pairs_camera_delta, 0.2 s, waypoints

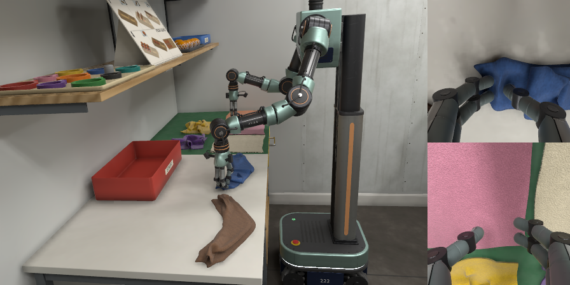R 125 -166 2072, 7 94 32, -16 33 -93, 40, tips 0 -29 146, 12 28 147, -12 28 147. L 48 164 1400, 11 92 39, 52 -39 76, 11, tips 0 15 145, 12 -14 146, -12 -13 146. Base. Camera 630, -7 -94 -32

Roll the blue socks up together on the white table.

R: position x=+0 y=+0 z=+0 grip=-1 thumb thumb_x=+0 thumb_y=+0 thumb_z=+0 index index_x=+0 index_y=+0 index_z=+0 middle middle_x=+0 middle_y=-1 middle_z=+0 | L: position x=+4 y=+1 z=+4 rotation rx=+0.4 ry=+0.1 rz=-0.3 grip=-8 thumb thumb_x=+0 thumb_y=-5 thumb_z=+0 index index_x=+0 index_y=+4 index_z=+1 middle middle_x=+0 middle_y=+4 middle_z=+1 | base forward=+0 left=+0 turn_left=+0.0
